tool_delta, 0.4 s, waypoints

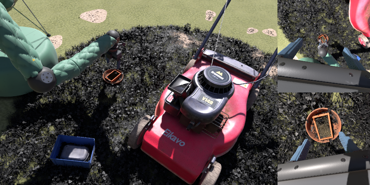R -105 923 1057, 0 100 0, 81 0 -59, 80. L 109 406 1134, 0 100 0, 15 0 -99, 110. Camera 1060, 6 75 66, 100 -7 0

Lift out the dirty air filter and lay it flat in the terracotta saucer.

R500500478501500500500 L500500500500500500500
